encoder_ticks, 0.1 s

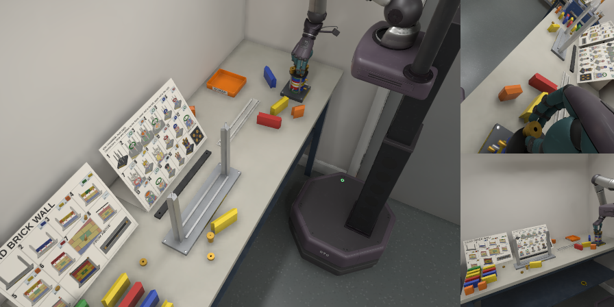R joints 12 71 -21 101 -110 -59 2, 384 -79 154, 1 2 -100, -3 100 2, 16, tips 14 32 124, 23 63 125, 7 62 125, -10 43 55, -22 42 50. Torso joints 979. Base. Camera -59 1315 1258, 33 -56 -76, -86 -50 0
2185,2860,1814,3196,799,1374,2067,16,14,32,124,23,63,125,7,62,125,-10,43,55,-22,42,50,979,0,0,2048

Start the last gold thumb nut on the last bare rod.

2095,2888,1776,3103,597,1312,1998,1,16,53,117,22,53,121,6,53,121,-11,44,55,-21,41,51,979,0,0,2048
